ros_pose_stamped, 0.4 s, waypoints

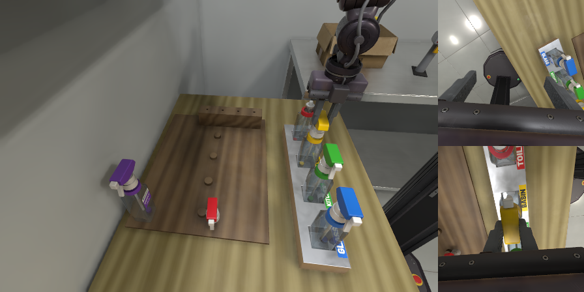R 215 -393 208, 0 0 -100, -53 85 0, 24. L 441 -51 385, 0 0 -100, 0 -100 0, 110. Base. Camera 723 -284 562, -52 -49 -70, -67 74 -2
right_pose: {position: {x: 0.2153, y: -0.3932, z: 0.2079}, orientation: {x: -0.278, y: 0.960, z: 0.000, w: 0.002}}
right_gripper: {position: 0.0240}
left_pose: {position: {x: 0.4413, y: -0.0506, z: 0.3851}, orientation: {x: -1.000, y: 0.000, z: 0.001, w: 0.001}}
left_gripper: {position: 0.1100}
base: {forward: 0.0000, left: 0.0000, turn_left: 0.000}

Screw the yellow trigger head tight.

right_pose: {position: {x: 0.2143, y: -0.3929, z: 0.2074}, orientation: {x: -0.279, y: 0.960, z: 0.000, w: 0.000}}
right_gripper: {position: 0.0380}
left_pose: {position: {x: 0.4411, y: -0.0506, z: 0.3851}, orientation: {x: -1.000, y: 0.000, z: 0.001, w: 0.001}}
base: {forward: 0.0000, left: -0.0003, turn_left: 0.001}
